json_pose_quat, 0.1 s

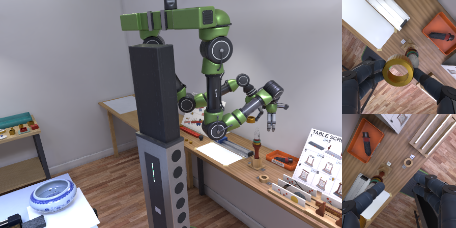R 397 -324 1117, 1 1 -100, -84 -54 -1, 49, tips 0 -34 146, 12 33 147, -12 32 147. L 443 -175 1115, -4 8 -100, 45 -89 -9, 43, tips 0 30 145, 12 -30 146, -12 -30 146. Base. Camera -896 -1037 1735, 61 72 -34, 74 -66 -9
{"right": {"position": [0.397, -0.324, 1.117], "rotation": [0.005, -0.877, 0.480, -0.002], "gripper": 0.049, "thumb": [0.000, -0.034, 0.146], "index": [0.012, 0.033, 0.147], "middle": [-0.012, 0.032, 0.147]}, "left": {"position": [0.443, -0.175, 1.115], "rotation": [0.043, -0.972, -0.230, 0.011], "gripper": 0.043, "thumb": [0.000, 0.030, 0.145], "index": [0.012, -0.030, 0.146], "middle": [-0.012, -0.030, 0.146]}, "base": [0.000, 0.000, 0.000]}

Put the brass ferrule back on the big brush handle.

{"right": {"position": [0.368, -0.392, 1.116], "rotation": [-0.001, -0.860, 0.510, -0.001], "thumb": [0.000, -0.033, 0.146], "middle": [-0.012, 0.033, 0.147]}, "left": {"position": [0.447, -0.215, 1.099], "rotation": [0.040, -0.972, -0.231, 0.010], "gripper": 0.028, "thumb": [0.000, 0.011, 0.140], "index": [0.012, -0.014, 0.142], "middle": [-0.012, -0.012, 0.141]}}
